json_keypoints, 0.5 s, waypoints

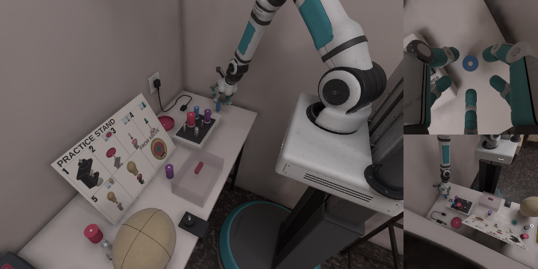R 520 -316 106, 34 -24 -91, -94 -13 -32, 58, tips 0 -38 146, 36 -11 146, 22 30 146, -22 30 146, -35 -11 146. Base. Camera 204 607 772, 30 -65 -70, -90 -44 3
{"arm": {"points": [478.6, -287.1, 214.7, 556.5, -310.5, 118.2, 482.9, -321.0, 93.2], "thumb": [0.0, -37.5, 146.4], "index": [35.9, -11.1, 146.2], "middle": [21.8, 29.6, 146.0], "ring": [-21.6, 30.4, 146.1], "little": [-35.3, -11.3, 146.3]}, "base": [0.0, 0.0, 0.000]}

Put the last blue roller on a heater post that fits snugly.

{"arm": {"points": [484.8, -290.4, 181.4, 559.0, -314.4, 83.6, 492.9, -323.8, 61.1], "thumb": [0.0, -32.5, 146.4], "index": [30.9, -10.2, 146.2], "middle": [19.2, 26.1, 146.0], "ring": [-19.2, 26.3, 146.2], "little": [-30.0, -9.9, 146.3]}, "base": [-0.2, 0.0, 0.000]}
